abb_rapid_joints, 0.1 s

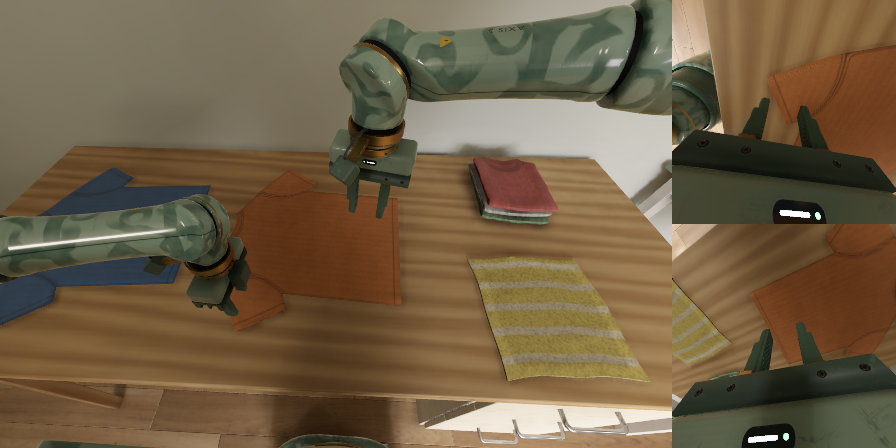R joints 111 15 -104 94 -105 96 -121, 458 -29 1050, -1 0 -100, 23 97 0, 34. L joints 71 52 -88 124 98 -100 10, 363 206 887, -1 -1 -100, 100 -7 -1, 40. Torso joints 351. Base. Head 3 50. Camera 139 4 1383, 64 3 -77, 5 -100 0
T_ROB_R: MoveAbsJ [111.1,15.3,-103.7,93.7,-104.8,95.6,-120.5], vmax, fine, tool0;
T_ROB_R: g_MoveTo 33.9;
T_ROB_L: MoveAbsJ [70.7,52.2,-88.0,123.5,98.5,-100.4,9.5], vmax, fine, tool0;
T_ROB_L: g_MoveTo 40.3;
Set_torso [351.2];
Set_base [0.0,0.0,0.0];
Set_head [3.1,49.9];

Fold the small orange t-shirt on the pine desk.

T_ROB_R: MoveAbsJ [108.8,16.7,-104.2,95.6,-106.8,94.1,-110.5], vmax, fine, tool0;
T_ROB_L: MoveAbsJ [70.2,52.1,-88.1,123.3,97.8,-100.1,9.3], vmax, fine, tool0;
Set_base [-0.1,0.0,0.0];
Set_head [3.1,50.0];
